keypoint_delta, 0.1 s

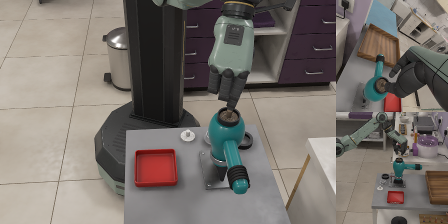R 139 486 564, 0 100 0, -27 0 -96, 6, tips 20 39 148, 21 75 150, 8 52 89, -13 48 79. Base. Camera 747, 0 68 73, 100 0 0

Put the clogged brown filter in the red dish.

R500516501501500504499500495t500498500i500501500m500500501r500500501 B500500500
